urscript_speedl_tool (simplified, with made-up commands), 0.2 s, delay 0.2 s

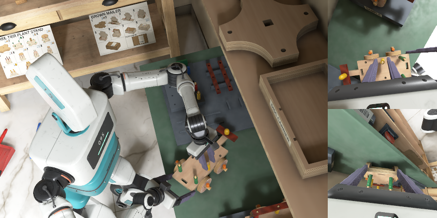R -115 1526 688, 48 70 53, -74 0 67, 110. L 3 1465 750, 13 98 -13, -68 -1 -73, 35. Base. Camera 1587, -10 81 57, 99 12 0

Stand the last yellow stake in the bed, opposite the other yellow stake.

right: speedl(in_tool([0.000, 0.000, 0.000, 0.00, 0.00, 0.00]), a=5)
right: rq_move(56)
left: speedl(in_tool([-0.105, -0.112, -0.069, 0.00, 0.00, 0.00]), a=5)
left: rq_move(186)
set_base([0.000, 0.000, 0.00])
